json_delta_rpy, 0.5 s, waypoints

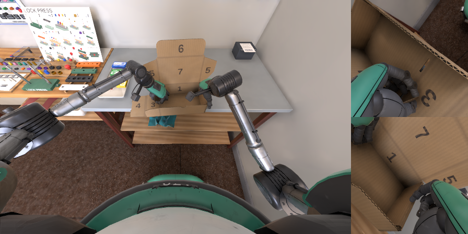R 477 -142 889, 7 -21 -97, 97 25 2, 49, tips 15 3 125, 15 90 126, 6 43 74, -10 41 67, -21 39 59. L 534 105 817, 28 29 -91, 5 95 31, 5, tips 14 -41 123, 27 -51 118, 6 -71 120, -14 -88 119, -27 -91 109. Base. Head 0 52. Camera 111 -1 1306, 54 0 -84, 0 -100 0

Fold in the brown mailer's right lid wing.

{"right": {"position": {"x": 58.6, "y": -86.3, "z": 30.1}, "rotation": {"roll": 28.6, "pitch": -6.3, "yaw": 19.7}, "index": {"index_x": 0.0, "index_y": -0.1, "index_z": 0.0}, "middle": {"middle_x": 0.0, "middle_y": 0.0, "middle_z": 0.1}, "ring": {"ring_x": -0.9, "ring_y": -0.3, "ring_z": -0.1}, "little": {"little_x": 0.3, "little_y": 0.0, "little_z": -0.1}}, "left": {"position": {"x": -1.5, "y": 8.8, "z": -24.5}, "rotation": {"roll": 3.9, "pitch": 2.6, "yaw": 0.2}, "grip": 0.00, "thumb": {"thumb_x": 3.0, "thumb_y": -16.0, "thumb_z": -6.3}, "index": {"index_x": -6.6, "index_y": 10.8, "index_z": -6.4}, "middle": {"middle_x": 1.2, "middle_y": -8.4, "middle_z": 3.4}, "ring": {"ring_x": 2.2, "ring_y": -3.9, "ring_z": 2.7}, "little": {"little_x": -0.3, "little_y": -0.9, "little_z": -0.3}}, "base": {"forward": 0.1, "left": 0.1, "turn_left": 0.0}, "head": {"pan": -0.1, "tilt": -0.1}}
